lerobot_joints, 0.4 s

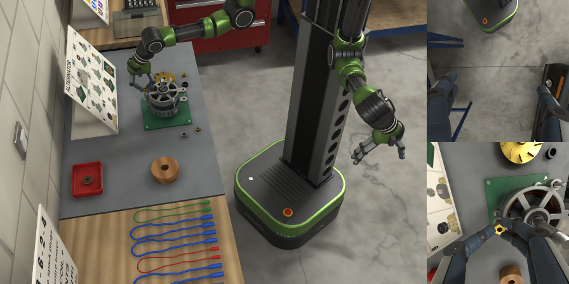R joints 19 5 86 -8 -55 -167, 528 -383 148, -4 3 -100, -87 49 5, 6, tips 0 -12 144, 12 12 146, -12 10 146. L joints 52 -14 124 -42 -106 -101, 198 480 256, 0 0 -100, -81 59 0, 126, tips 0 75 145, 12 -74 147, -12 -74 147. Torso joints 831. Base. Camera 1175 893 1439, -40 -52 -76, -77 63 -3
{"right_j1.pos": 18.7, "right_j2.pos": 5.4, "right_j3.pos": 86.1, "right_j4.pos": -7.8, "right_j5.pos": -55.0, "right_j6.pos": -166.8, "right_grip.pos": 5, "right_thumb_x.pos": 0.0, "right_thumb_y.pos": -12.0, "right_thumb_z.pos": 144.2, "right_index_x.pos": 11.5, "right_index_y.pos": 11.6, "right_index_z.pos": 145.8, "right_middle_x.pos": -11.5, "right_middle_y.pos": 10.1, "right_middle_z.pos": 146.2, "left_j1.pos": 51.5, "left_j2.pos": -14.4, "left_j3.pos": 124.0, "left_j4.pos": -41.9, "left_j5.pos": -106.4, "left_j6.pos": -101.1, "left_grip.pos": 100, "left_thumb_x.pos": 0.0, "left_thumb_y.pos": 75.2, "left_thumb_z.pos": 145.4, "left_index_x.pos": 11.5, "left_index_y.pos": -74.1, "left_index_z.pos": 146.5, "left_middle_x.pos": -11.5, "left_middle_y.pos": -74.1, "left_middle_z.pos": 146.5, "t1.pos": 831.4, "forward.pos": 0.0, "left.pos": 0.0, "turn_left.pos": 0.0}

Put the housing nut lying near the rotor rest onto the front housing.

{"right_j1.pos": 18.6, "right_j2.pos": 5.5, "right_j3.pos": 85.4, "right_j4.pos": -7.9, "right_j5.pos": -54.3, "right_j6.pos": -166.6, "right_grip.pos": 0, "right_thumb_x.pos": 0.0, "right_thumb_y.pos": -1.3, "right_thumb_z.pos": 139.6, "right_index_x.pos": 11.5, "right_index_y.pos": 1.1, "right_index_z.pos": 141.2, "right_middle_x.pos": -11.5, "right_middle_y.pos": 0.6, "right_middle_z.pos": 142.1, "left_j1.pos": 51.5, "left_j2.pos": -14.4, "left_j3.pos": 124.0, "left_j4.pos": -41.8, "left_j5.pos": -106.4, "left_j6.pos": -101.1, "left_grip.pos": 100, "left_thumb_x.pos": 0.0, "left_thumb_y.pos": 75.2, "left_thumb_z.pos": 145.4, "left_index_x.pos": 11.5, "left_index_y.pos": -74.1, "left_index_z.pos": 146.5, "left_middle_x.pos": -11.5, "left_middle_y.pos": -74.1, "left_middle_z.pos": 146.5, "t1.pos": 831.4, "forward.pos": -0.1, "left.pos": 0.1, "turn_left.pos": 0.0}
